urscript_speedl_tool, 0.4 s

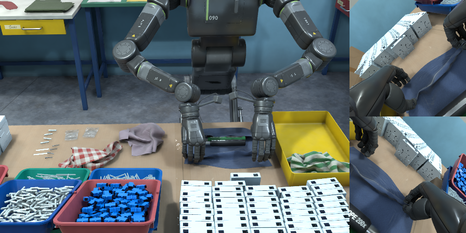R 70 793 996, 1 100 -2, 15 -2 -99, 0, tips 15 42 123, 21 54 125, 4 54 124, -13 49 122, -27 52 109. L 266 776 996, 0 100 -2, 12 2 99, 46, tips 15 -16 124, 21 -77 125, 4 -77 126, -13 -78 122, -27 -80 109. Base. Camera 808, -1 53 85, 100 1 0

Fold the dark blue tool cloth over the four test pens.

speedl(in_tool([0.000, 0.000, 0.000, 0.00, 0.00, 0.00]), a=5) # right
rq_move(255) # right
set_thumb([0.000, 0.000, 0.000]) # right
set_index([0.000, 0.000, 0.000]) # right
set_middle([0.000, 0.000, 0.000]) # right
set_ring([0.000, 0.000, 0.000]) # right
set_little([0.000, 0.000, 0.000]) # right
speedl(in_tool([0.012, 0.044, -0.013, 0.00, 0.00, 0.00]), a=5) # left
rq_move(136) # left
set_thumb([0.000, 0.000, 0.000]) # left
set_index([0.000, 0.000, 0.000]) # left
set_middle([0.000, 0.002, 0.000]) # left
set_ring([0.000, 0.000, 0.000]) # left
set_little([0.000, 0.000, 0.000]) # left
set_base([0.000, 0.000, 0.000])
